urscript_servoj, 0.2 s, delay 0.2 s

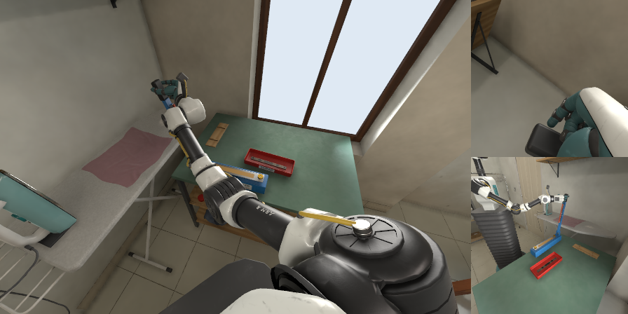R joints 48 -5 66 -3 -23 89, 785 -159 486, 77 64 0, 64 -77 0, 30, tips 15 16 124, 15 78 125, 6 44 74, -10 40 66, -21 39 60. Torso joints 449. Base. Head -33 46. Camera 61 -46 793, 58 -37 -72, -54 -84 0
servoj([0.8310, -0.0878, 1.1474, -0.0447, -0.4074, 1.5494])
rq_move(175)
set_thumb([0.015, 0.016, 0.124])
set_index([0.015, 0.078, 0.125])
set_middle([0.006, 0.044, 0.074])
set_ring([-0.010, 0.040, 0.066])
set_little([-0.021, 0.039, 0.060])
set_torso([0.449])
set_base([0.000, 0.000, 0.0000])
set_head([-0.5691, 0.8075])

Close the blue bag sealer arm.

rq_move(196)
set_thumb([0.015, 0.021, 0.124])
set_index([0.015, 0.071, 0.125])
set_middle([0.006, 0.043, 0.074])
set_little([-0.021, 0.039, 0.059])
set_base([0.000, 0.000, -0.0001])
